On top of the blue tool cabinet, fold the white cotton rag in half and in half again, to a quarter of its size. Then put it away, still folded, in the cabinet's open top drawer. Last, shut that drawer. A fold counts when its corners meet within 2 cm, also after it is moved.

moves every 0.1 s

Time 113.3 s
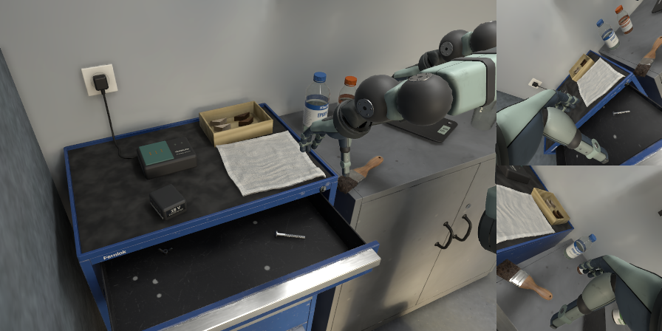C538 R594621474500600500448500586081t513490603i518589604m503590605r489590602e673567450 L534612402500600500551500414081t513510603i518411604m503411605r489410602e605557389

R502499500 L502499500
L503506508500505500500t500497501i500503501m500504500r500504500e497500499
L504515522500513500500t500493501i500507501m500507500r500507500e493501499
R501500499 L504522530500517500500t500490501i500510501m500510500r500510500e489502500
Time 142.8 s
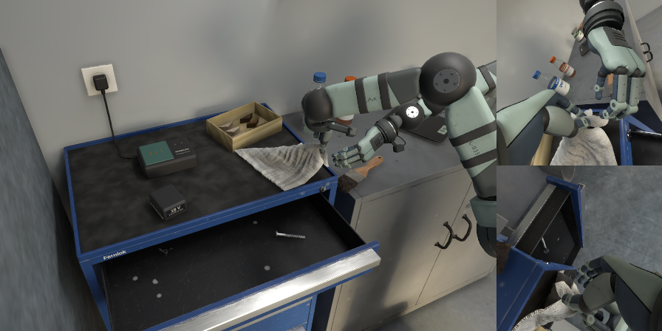C538 R556652454420552530465500406031t513518605i518561605m503561605r489561602e666593473 L545647459500600500465500406000t513465604i513452606m505462553r492464547e582572404

R515490494
hold
hold
hold
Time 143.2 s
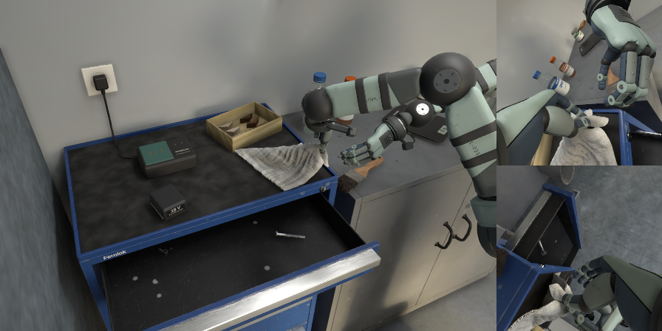C538 R561649452420552530465500406031t513518605i518561605m503561605r489561602e669590473 L545647459500600500465500406000t513465604i513452606m505462553r492464547e582572404

hold
hold
R502499500
hold
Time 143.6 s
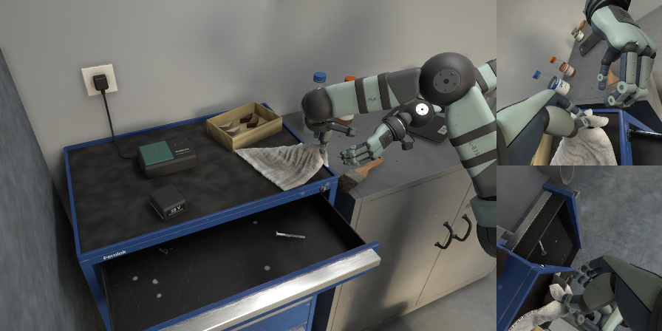C538 R561649452420552530465500406031t513518605i518561605m503561605r489561602e669590473 L545647459500600500465500406000t513465604i513452606m505462553r492464547e582572404

hold
hold
R517494501499501500500 L501508500
R533488502499502500500e528487509 L500518500
R539485505497505500500e534486510 L499520501
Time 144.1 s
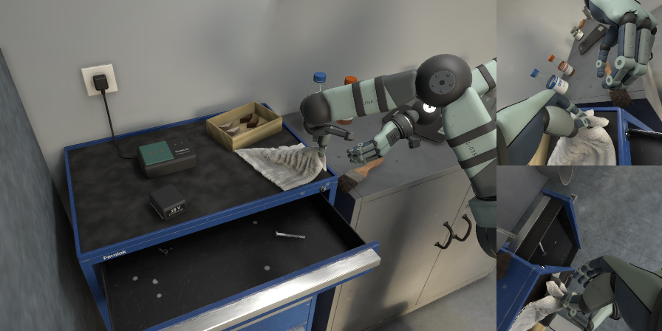C538 R567647453421553531463499407031t513518605i518561605m503561605r489561602e675587475 L544651459500600500465500406000t513465604i513452606m505462553r492464547e581573405

R538485507495507500500 L497519501
R536487510494510499500 L494517502
R535488511493512499500 L492515502
R536487512491514499500 L491513503
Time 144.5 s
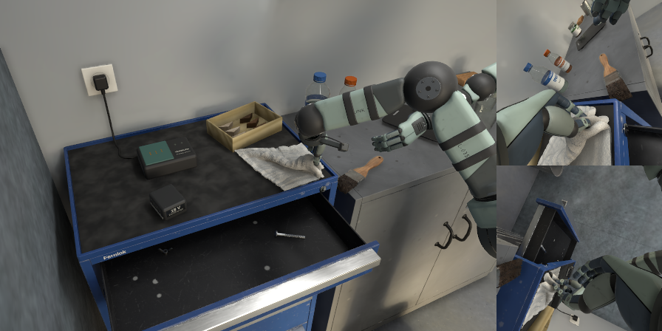C538 R583641458426556537450492414031t513518605i518561605m503561605r489561602e690580477 L541659460500600500465500406000t513465604i513452606m505462553r492464547e577578407

R536487512491514499500 L491511503
R537486513491514499500 L490510503
R536487513492514499500 L491508503
R535488512492514499500e538497496 L495504502
